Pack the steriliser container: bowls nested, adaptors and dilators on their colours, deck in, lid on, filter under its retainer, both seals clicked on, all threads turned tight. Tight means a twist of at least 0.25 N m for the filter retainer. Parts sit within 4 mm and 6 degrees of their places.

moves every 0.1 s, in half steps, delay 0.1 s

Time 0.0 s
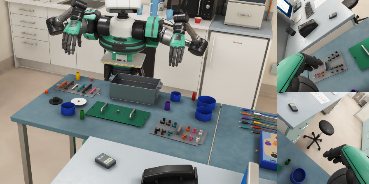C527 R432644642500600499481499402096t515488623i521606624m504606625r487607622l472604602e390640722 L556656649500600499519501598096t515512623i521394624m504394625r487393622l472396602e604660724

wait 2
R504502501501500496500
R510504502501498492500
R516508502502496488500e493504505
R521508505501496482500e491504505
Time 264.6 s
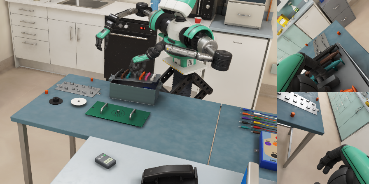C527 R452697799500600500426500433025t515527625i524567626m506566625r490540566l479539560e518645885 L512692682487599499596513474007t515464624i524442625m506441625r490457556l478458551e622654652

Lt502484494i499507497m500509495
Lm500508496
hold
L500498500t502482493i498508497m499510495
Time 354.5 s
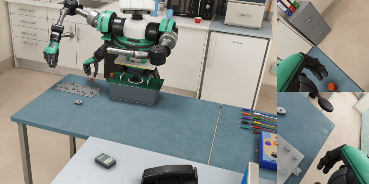C527 R387697712500600499479499402025t515527624i524567626m506567625r490540566l479539559e395633819 L442716727499600501583502444031t515476625i524430625m506430626r490460566l478461560e540662682

L500502500t500496500i500502500m500503500
L500514500t500494500i500505500m500506500
L502528500t500494500e500506500
L502532498500498500500t500495500i500505500m500506500
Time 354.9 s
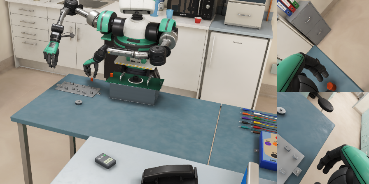C527 R387697712500600499479500402025t515527624i524567626m506567625r490540566l479539559e395633819 L442720727499600501583502444021t515471625i524434625m506435626r490460566l478461560e540663682

L500528498t500495500i500505500m500506500
L500516500t500495500i500505500m500506500
Lt500495500i500505500m500506500
L500500500498500500500t500495500i500505500m500506500
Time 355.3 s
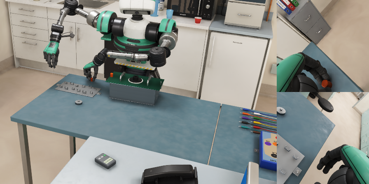C527 R387697712500600499479499402025t515527624i524567626m506567625r490540566l479539559e395633819 L442723727499600501583502445010t515466625i524440626m507442626r490460566l478461560e540665683

Lt500497499i500501500m500502499
Lt500492497i499503499m500502498r500500499l500499499
L502496500t501487495i499505498m499504497r500500497l501500497
L502478500t501486495i499506497m499506497l501499497
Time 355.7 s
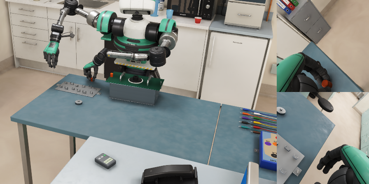C527 R387697712500600500479500402025t515527624i524567626m506567625r490540566l479539559e395633819 L442723727499600501583501445007t515464624i524440626m506443625r490459565l479461558e540664683

L500454500i499508497m499507497r500500497
L498428500r500500497l501500498
L500410500r500500497l500500498
L506400499m500505498r500500497l500500498e505450495
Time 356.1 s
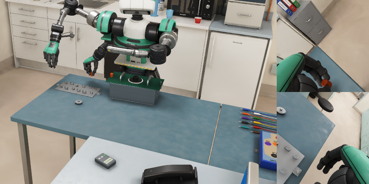C527 R387697712500600499479500402025t515527624i524567626m506567625r490540566l479539559e395633819 L442709726499600500583501445006t515463624i525440625m506444625r490460561l479461555e540659682

L515400494e513448494
L540414480r500499497l500499498
L566434468500498500500
L584460456
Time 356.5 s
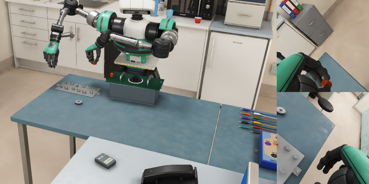C527 R387697712500600499479499402025t515527624i524567626m506567625r490540566l479539559e395633819 L450691722499600500584501445006t515463624i525440625m506444625r490459558l479460553e548650679

L592480452i498508497r499499498l500499498e599500489
L597490450500498498500e604504496
L595490450e605506504
L595490450502498498500e601508514
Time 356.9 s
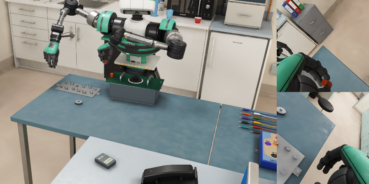C527 R387697712500600499479499402025t515527624i524567626m506567625r490540566l479539559e395633819 L470688712499600500585501447006t515463624i524441625m506444625r490458556l478459551e570651679

L597490450e604510520
R500500500 L599492451500498498500e601508528
L597492450e594504535
L595490450
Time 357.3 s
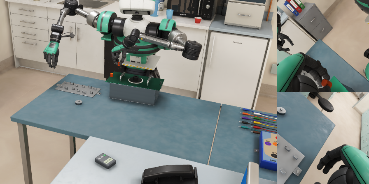C527 R387697712500600499479499402025t515527624i524567626m506567625r490540566l479539559e395633819 L490685701499600500585501448006t515463624i524441625m506444625r490458556l478459551e592652685

L596490452500498498500
L596492452
L597490450
L595490448502498498500
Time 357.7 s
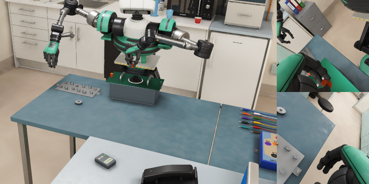C527 R387697712500600499479500402025t515527624i524567626m506567625r490540566l479539559e394633819 L510683691499600500586501449006t515463624i524441625m506444625r490458556l478459551e609653695

L595490450
L597490450
L597492450500498498500
L597494450t502489497i498509497r500499500
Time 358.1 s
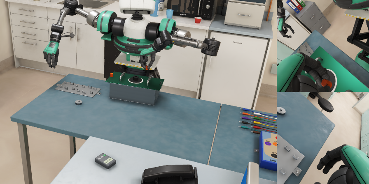C527 R387697712500600499479499402025t515527624i524567626m506567625r490540566l479539559e394633819 L531681680499600500587501450006t515463624i524441625m506444625r490458556l478459551e620653706

L592498452500498500500
L571524462
L544552474
L522558487
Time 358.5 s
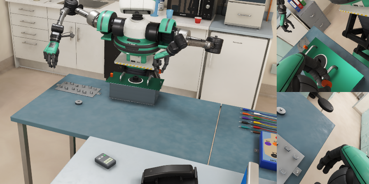C527 R387697712500600499479499402025t515527624i524567626m506567625r490540566l479539559e394633819 L546685672499600500587501451006t515464624i524441625m506445625r490457556l478459551e625653713

L507544495
L500524498
hold
hold
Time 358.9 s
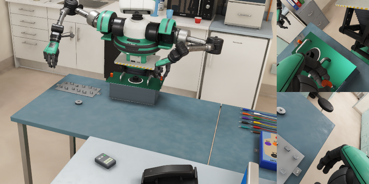C527 R387697712500600499479499402025t515527624i524567626m506567625r490540566l479539559e394633819 L547692672499600500587501451006t515464624i524441625m506445625r490457556l478459551e625654714

hold
L498502502500498498500
L496506501503498496500
L498508500503500496500
L500510498t501487496m501503498
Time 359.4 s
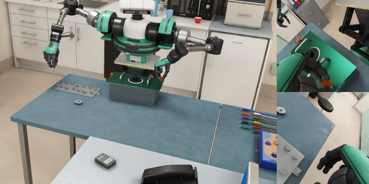C527 R387697712500600499479500402025t515527624i524567626m506567625r490540566l479539559e394633819 L546693672501600501588499452006t515464624i524441625m506445625r490457556l478459551e625654713

L500510500500500498500
L500510502
L500510502
L500512500
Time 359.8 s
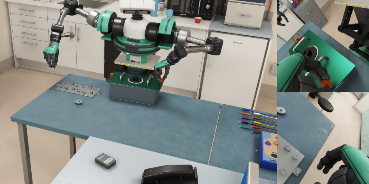C527 R387697712500600499479500402025t515527624i524567626m506567625r490540566l479539559e394633819 L546695672502600501588499452006t515464624i524441625m507444625r490457556l478459551e624654713

L500512500
L500510500
L500510500
L500510500
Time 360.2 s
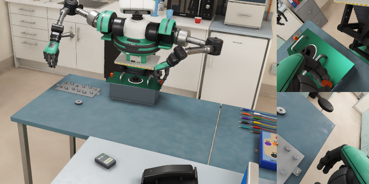C527 R387697712500600499479500402025t515527624i524567626m506567625r490540566l479539559e394633819 L546697672502600501588499452006t515464624i524441625m507444625r490457556l478459551e624655713

L500508500
hold
hold
Lt502490497i498507498m499503499
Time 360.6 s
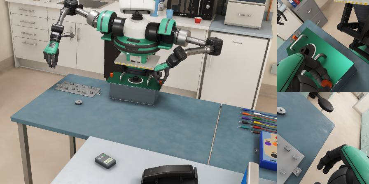C527 R387697712500600499479499402025t515527624i524567626m506567625r490540566l479539559e394633819 L546698672502600501588499452006t515464624i524441625m507444625r490457556l478459551e625655713

Lt501497499i499502499m500501500
Lt500501500i500499500m500499500
Lt500501500i500499500m501498500
Lt500502500i500498500m500498500
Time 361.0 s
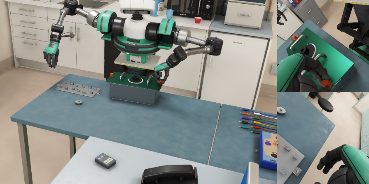C527 R387697712500600499479500402025t515527624i524567626m506567625r490540566l479539559e394633819 L546698672502600501588499452009t515466625i524439625m507443625r490457556l478459551e625655713

Lt500502500i500498500m500497500
Lt500506500i500494500m500493500r500501501l500501501
Lt500506500i500494500m500492500r500501504l501502503
Li500497500l501502505
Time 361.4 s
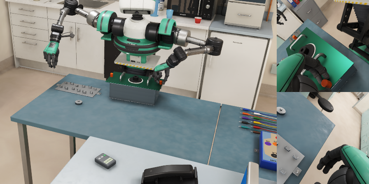C527 R387697712500600499479499402025t515527624i524567626m506567625r490540566l479539559e394633819 L546699672502600501588499452021t515471625i524434625m507436625r490458558l478460552e625655713

Lr500501507l500501503
Ll500500502
L500498500r500501504l500500502
L500496500r500500502
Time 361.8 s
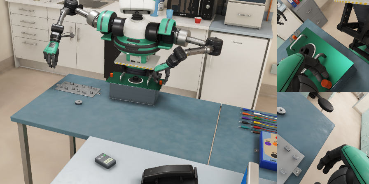C527 R387697712500600499479500402025t515527624i524567626m506567625r490540566l479539559e394633819 L546698672502600501588499452024t515473625i524434625m507433625r490460565l478461556e625655713

L500486500l500500502
L502476498r500500501
L509474491500500502500l501500502
L517480482499500504500i499500500
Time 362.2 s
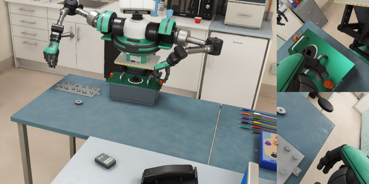C527 R387697712500600499479499402025t515527624i524567626m506567625r490540566l479539559e394633819 L547695671502600501588499452024t515473625i524434625m507433625r490460566l478461558e624654713

L515494482497500504500
L510508487
L505516495
L502520498500500500500
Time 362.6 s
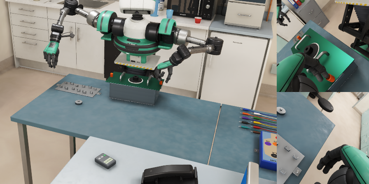C527 R387697712500600499479499402025t515527624i524567626m506567625r490540566l479539559e394633819 L549694668499600500588501452024t515473625i523433625m507433625r490460566l479461559e625654713

L502526498
L505532497
Li501498502
Li501497502
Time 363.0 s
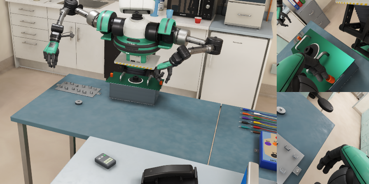C527 R386697712500600499479499402025t515527624i524567626m506567625r490540566l479539559e394633819 L548695669498600501588502452023t515473625i523436624m507433625r490460566l479461559e625655714

L507524495i501496503
L507516497i501495503
L507508497e502490500
L504502499i501495502e502490502
